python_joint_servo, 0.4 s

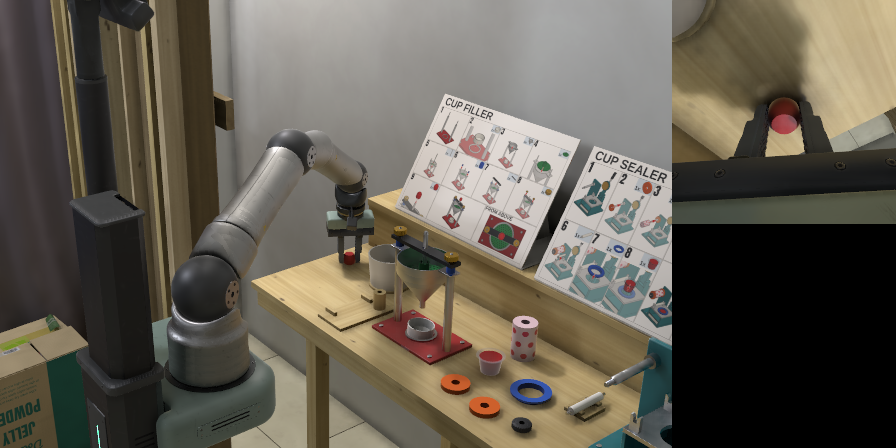R joints -31 65 -1 58 5 52 148, 638 365 17, 5 9 -100, -86 50 0, 29. Torso joints 503. Camera -679 -1346 1075, 55 73 -41, 80 -60 0
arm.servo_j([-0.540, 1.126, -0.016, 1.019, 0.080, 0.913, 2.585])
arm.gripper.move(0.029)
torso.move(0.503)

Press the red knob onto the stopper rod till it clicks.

arm.servo_j([-0.532, 0.999, -0.031, 1.106, 0.090, 0.951, 2.600])
arm.gripper.move(0.000)
